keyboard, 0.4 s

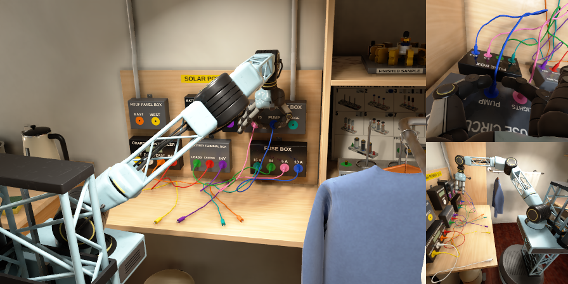R 206 542 1573, 8 98 19, -99 7 9, 17, tips 0 -22 158, 30 124 157, 0 19 160, -30 124 157. Base. Camera 836, -2 35 94, 100 5 0

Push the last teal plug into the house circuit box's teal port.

> a19 r34 s48 i1 e6 thumb 0 1 0 B 0 0 -0.1
